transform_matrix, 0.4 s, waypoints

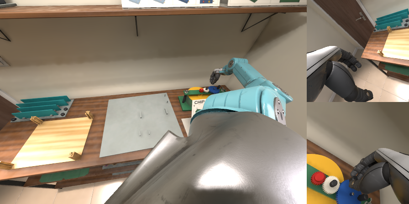R 156 -834 233, 0 0 -100, 60 -80 0, 7, tips 15 37 125, 24 59 126, 6 59 125. L 411 401 464, 0 0 -100, -97 -26 0, 60, tips 15 -9 125, 23 -84 126, 7 -85 126. Base. Head -49 48. Camera 73 -59 703, 45 -51 -74, -75 -66 0
right matrix: 0.801 0.599 0.005 0.156 0.599 -0.801 0.002 -0.834 0.005 0.002 -1.000 0.233; gripper: 0.007; thumb: 0.015 0.037 0.125; index: 0.024 0.059 0.126; middle: 0.006 0.059 0.125
left matrix: 0.257 -0.966 0.000 0.411 -0.966 -0.257 -0.001 0.401 0.001 0.000 -1.000 0.464; gripper: 0.060; thumb: 0.015 -0.009 0.125; index: 0.023 -0.084 0.126; middle: 0.007 -0.085 0.126
base: 0.000 0.000 0.000
head: -0.847 0.831

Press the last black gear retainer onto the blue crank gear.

right matrix: 0.785 0.619 -0.001 0.125 0.619 -0.785 -0.001 -0.852 -0.001 0.001 -1.000 0.210; gripper: 0.000; thumb: 0.016 0.049 0.121; index: 0.022 0.052 0.124; middle: 0.006 0.054 0.123
left matrix: 0.258 -0.966 -0.001 0.412 -0.966 -0.258 0.000 0.401 0.000 0.001 -1.000 0.463; index: 0.023 -0.083 0.125
